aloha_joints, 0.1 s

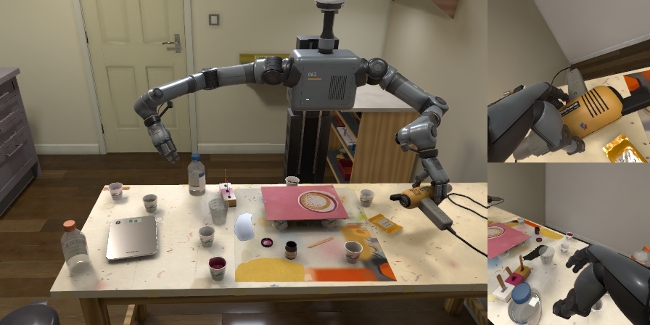R joints -31 76 35 74 120 -78 -35, 352 -642 974, -5 43 -90, 99 12 0, 70, tips 17 3 123, 27 90 124, 6 90 125, -13 40 66. L joints 36 58 -44 106 36 -77 79, 628 257 932, -2 -13 -99, -89 -45 8, 68, tips 17 -4 124, 28 -99 125, 6 -77 125, -14 -42 57. Torso joints 677. Base. Camera 1731 -465 1683, -88 6 -48, 6 100 1
[0.627, 1.009, -0.762, 1.851, 0.623, -1.341, 1.377, 0.71, 0.017, -0.004, 0.124, 0.028, -0.099, 0.125, 0.006, -0.077, 0.125, -0.014, -0.042, 0.057, -0.534, 1.323, 0.613, 1.288, 2.099, -1.353, -0.607, 0.73, 0.017, 0.003, 0.123, 0.027, 0.090, 0.124, 0.006, 0.090, 0.125, -0.013, 0.040, 0.066, 0.677, 0.000, 0.000, 0.000]

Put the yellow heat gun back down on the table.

[0.589, 0.969, -0.826, 1.776, 0.523, -1.265, 1.403, 0.55, 0.018, -0.033, 0.122, 0.031, -0.091, 0.127, 0.005, -0.062, 0.121, -0.013, -0.042, 0.057, -0.536, 1.323, 0.616, 1.288, 2.099, -1.355, -0.608, 0.72, 0.017, 0.003, 0.123, 0.027, 0.090, 0.124, 0.006, 0.090, 0.125, -0.013, 0.040, 0.066, 0.677, 0.000, 0.000, 0.000]
